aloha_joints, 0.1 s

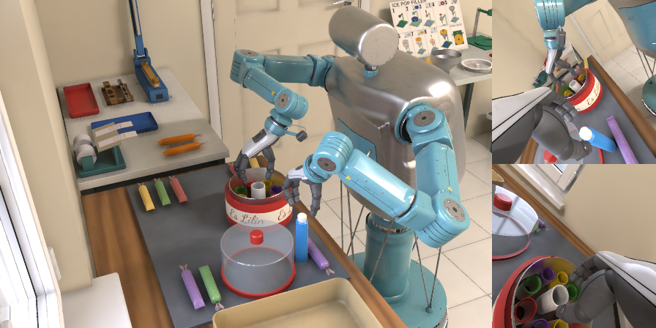R joints 119 6 -92 104 68 -97 105, 508 30 142, 0 -2 -100, 99 -17 0, 48, tips 16 15 124, 21 78 125, 4 78 125. L joints 78 58 -34 107 105 -94 -30, 485 257 180, 0 0 -100, -22 98 0, 49, tips 15 -15 124, 21 -79 125, 4 -79 126. Torso joints 163. Base. Camera 1001 1188 928, -32 -80 -51, -92 40 -4
[1.359, 1.007, -0.588, 1.859, 1.840, -1.635, -0.527, 0.51, 0.015, -0.015, 0.124, 0.021, -0.079, 0.125, 0.004, -0.079, 0.126, 2.084, 0.105, -1.612, 1.814, 1.185, -1.699, 1.838, 0.50, 0.016, 0.015, 0.124, 0.021, 0.078, 0.125, 0.004, 0.078, 0.125, 0.163, 0.000, 0.000, 0.000]

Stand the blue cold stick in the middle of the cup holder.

[1.361, 1.004, -0.589, 1.858, 1.837, -1.636, -0.526, 0.51, 0.015, -0.015, 0.124, 0.021, -0.078, 0.125, 0.004, -0.078, 0.125, 2.091, 0.229, -1.590, 1.924, 1.174, -1.632, 1.704, 0.51, 0.016, 0.014, 0.124, 0.021, 0.078, 0.125, 0.004, 0.079, 0.125, 0.163, 0.000, 0.000, 0.000]
